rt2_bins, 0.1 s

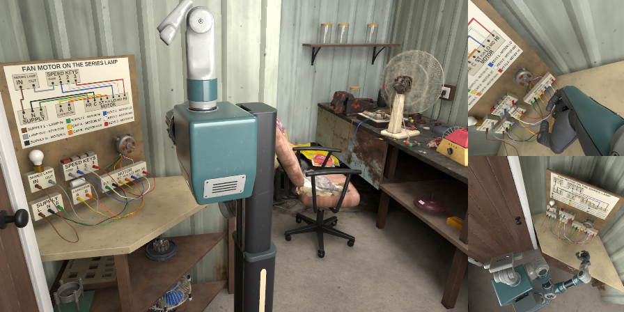R 50 -505 1085, 93 4 -35, -9 -94 -34, 10, tips 17 30 106, 18 65 108, 7 44 74, -10 40 66, -21 40 59. Base. Camera 248 788 1520, -32 -88 -35, -94 34 0

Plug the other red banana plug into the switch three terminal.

0 129 128 128 128 128 128 228 128 128 128 128 128 128 128 128 128 128 128 128 128 128 128 128 128 128
